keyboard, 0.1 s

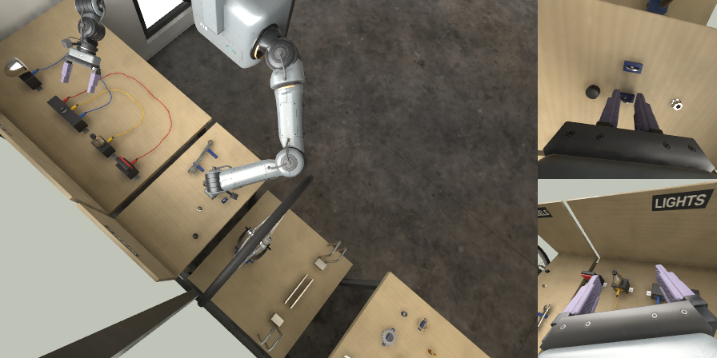R -591 1152 681, -30 48 -82, -94 0 35, 94. L -72 1423 346, -3 100 3, -65 0 -76, 27. Base. Camera 1458, 11 95 28, 99 -11 0

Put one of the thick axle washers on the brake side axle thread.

L> f3
